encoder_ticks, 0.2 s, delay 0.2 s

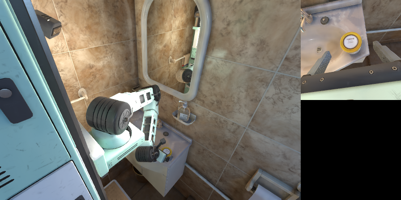R joints -23 103 -22 144 0 -109 -149, 482 -173 887, 70 6 -71, 9 -100 1, 110. Torso joints 894. Camera 46 -500 1651, 58 58 -57, 71 -71 0
1781,3222,1792,3691,2051,808,357,110,894

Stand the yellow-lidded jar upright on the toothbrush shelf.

1777,3217,1790,3670,2049,836,359,110,894
